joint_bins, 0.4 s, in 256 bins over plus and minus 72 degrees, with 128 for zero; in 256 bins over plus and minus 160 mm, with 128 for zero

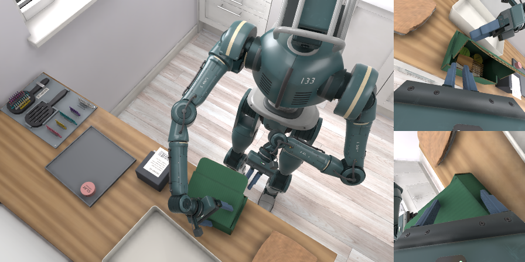R joints 75 11 -104 40 137 -75 -34, 524 -26 102, -35 57 -74, 63 -44 -64, 96. L joints 22 23 -73 126 -18 -87 89, 373 14 128, 77 -15 -62, 8 -94 32, 16. Torso joints 496. Base. Camera 919 97 1380, -45 -25 -86, -48 88 0

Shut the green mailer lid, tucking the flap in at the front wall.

128 128 128 128 128 128 128 222 128 132 143 135 163 133 130 28 128 128 128 128
